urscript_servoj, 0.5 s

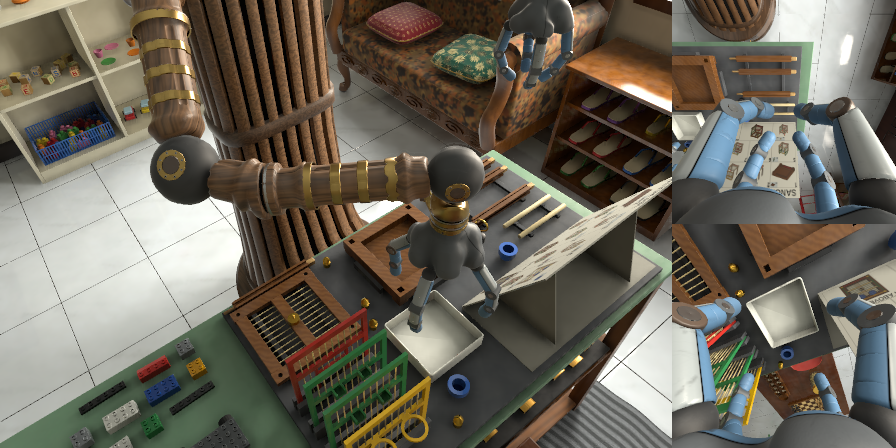R joints 33 51 -81 89 51 -96 29, 688 -100 195, -1 0 -100, 93 36 -1, 158, tips 0 -89 178, 88 0 179, 0 88 179, -88 0 179. L joints 83 75 -99 135 73 -94 8, 460 364 351, 0 0 -100, -71 70 0, 46, tips 0 33 179, 33 0 179, 0 -33 179, -33 0 179. Torso joints 541. Base. Camera 1054 -528 973, -58 35 -73, 58 81 -7
servoj([0.5794, 0.8906, -1.4180, 1.5507, 0.8857, -1.6789, 0.5127]) # right
rq_move(49) # right
set_thumb([0.000, -0.089, 0.178]) # right
set_index([0.088, 0.000, 0.179]) # right
set_middle([0.000, 0.088, 0.179]) # right
set_ring([-0.088, 0.000, 0.179]) # right
servoj([1.4521, 1.3168, -1.7317, 2.3546, 1.2757, -1.6406, 0.1309]) # left
rq_move(195) # left
set_thumb([0.000, 0.033, 0.179]) # left
set_index([0.033, 0.000, 0.179]) # left
set_middle([0.000, -0.033, 0.179]) # left
set_ring([-0.033, 0.000, 0.179]) # left
set_torso([0.541])
set_base([0.000, 0.000, 0.0000])

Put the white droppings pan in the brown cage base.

servoj([0.5598, 0.7970, -1.4293, 1.4245, 0.7832, -1.5670, 0.6441]) # right
set_thumb([0.000, -0.088, 0.178]) # right
set_index([0.089, 0.000, 0.179]) # right
set_middle([0.000, 0.089, 0.179]) # right
set_ring([-0.089, 0.000, 0.179]) # right
servoj([1.4518, 1.3158, -1.7333, 2.3541, 1.2741, -1.6400, 0.1310]) # left
set_base([0.000, 0.000, -0.0002])
